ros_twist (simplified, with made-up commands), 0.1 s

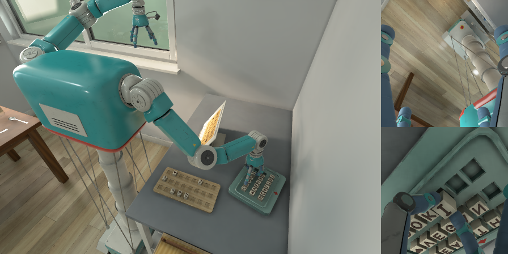R 228 -709 53, -6 -13 -99, -25 -96 14, 19, tips 0 -15 123, 92 0 112, 0 17 123, -91 0 113. L 419 -16 568, 0 0 -100, 0 -100 0, 126, tips 0 73 123, 73 0 123, 0 -73 123, -73 0 123. Base. Camera -476 -656 894, 70 30 -65, 39 -92 0

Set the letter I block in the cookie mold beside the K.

right_twist: {linear: {x: -0.004, y: 0.007, z: -0.017}, angular: {x: 0.12, y: -0.04, z: 0.00}}
right_gripper: {position: 0.005}
right_thumb: {thumb_x: 0.000, thumb_y: 0.000, thumb_z: 0.000}
right_index: {index_x: 0.000, index_y: 0.000, index_z: 0.000}
right_middle: {middle_x: 0.000, middle_y: 0.000, middle_z: 0.000}
right_ring: {ring_x: 0.000, ring_y: 0.000, ring_z: 0.000}
left_twist: {linear: {x: 0.000, y: 0.000, z: 0.000}, angular: {x: 0.00, y: 0.00, z: 0.00}}
left_gripper: {position: 0.126}
left_thumb: {thumb_x: 0.000, thumb_y: 0.000, thumb_z: 0.000}
left_index: {index_x: 0.000, index_y: 0.000, index_z: 0.000}
left_middle: {middle_x: 0.000, middle_y: 0.000, middle_z: 0.000}
left_ring: {ring_x: 0.000, ring_y: 0.000, ring_z: 0.000}
cmd_vel: {linear: {x: 0.000, y: 0.000}, angular: {z: 0.00}}
